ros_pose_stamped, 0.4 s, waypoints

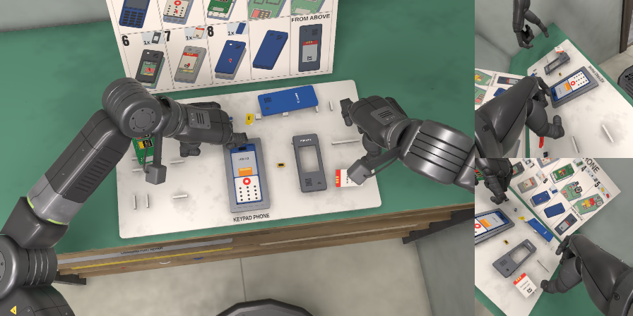R 506 -197 101, 0 2 -100, 97 26 0, 40, tips 15 4 124, 16 75 108, 6 43 74, -10 40 67, -22 39 60. L 530 56 61, -4 -2 -100, -5 100 -2, 30, tips 16 -16 107, 16 -78 108, 6 -43 74, -10 -40 66, -22 -39 59. Base. Camera 250 44 892, 30 -3 -95, -13 -99 -1
right_pose: {position: {x: 0.5059, y: -0.1972, z: 0.1015}, orientation: {x: -0.609, y: -0.793, z: -0.008, w: 0.006}}
right_gripper: {position: 0.0400}
right_thumb: {thumb_x: 0.0155, thumb_y: 0.0043, thumb_z: 0.1238}
right_index: {index_x: 0.0162, index_y: 0.0752, index_z: 0.1079}
right_middle: {middle_x: 0.0061, middle_y: 0.0434, middle_z: 0.0744}
right_ring: {ring_x: -0.0097, ring_y: 0.0399, ring_z: 0.0665}
right_little: {little_x: -0.0216, little_y: 0.0392, little_z: 0.0596}
left_pose: {position: {x: 0.5299, y: 0.0559, z: 0.0614}, orientation: {x: 0.023, y: -0.999, z: 0.010, w: 0.020}}
left_gripper: {position: 0.0299}
left_thumb: {thumb_x: 0.0157, thumb_y: -0.0157, thumb_z: 0.1071}
left_index: {index_x: 0.0159, index_y: -0.0779, index_z: 0.1078}
left_middle: {middle_x: 0.0061, middle_y: -0.0433, middle_z: 0.0740}
left_ring: {ring_x: -0.0098, ring_y: -0.0399, ring_z: 0.0659}
left_little: {little_x: -0.0216, little_y: -0.0390, little_z: 0.0593}
base: {forward: 0.0000, left: 0.0000, turn_left: 0.000}

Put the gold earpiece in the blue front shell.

right_pose: {position: {x: 0.5043, y: -0.1535, z: 0.0764}, orientation: {x: -0.654, y: -0.756, z: -0.014, w: 0.016}}
right_gripper: {position: 0.0184}
right_thumb: {thumb_x: 0.0168, thumb_y: 0.0215, thumb_z: 0.1065}
right_index: {index_x: 0.0172, index_y: 0.0640, index_z: 0.1076}
right_middle: {middle_x: 0.0061, middle_y: 0.0437, middle_z: 0.0741}
right_ring: {ring_x: -0.0097, ring_y: 0.0399, ring_z: 0.0663}
right_little: {little_x: -0.0214, little_y: 0.0392, little_z: 0.0595}
left_pose: {position: {x: 0.5652, y: 0.1531, z: 0.0851}, orientation: {x: 0.113, y: -0.994, z: 0.001, w: 0.004}}
left_gripper: {position: 0.0301}
left_thumb: {thumb_x: 0.0149, thumb_y: -0.0159, thumb_z: 0.1070}
left_index: {index_x: 0.0157, index_y: -0.0781, index_z: 0.1078}
left_middle: {middle_x: 0.0061, middle_y: -0.0433, middle_z: 0.0741}
left_ring: {ring_x: -0.0098, ring_y: -0.0399, ring_z: 0.0657}
left_little: {little_x: -0.0214, little_y: -0.0389, little_z: 0.0593}
base: {forward: 0.0000, left: -0.0002, turn_left: 0.000}
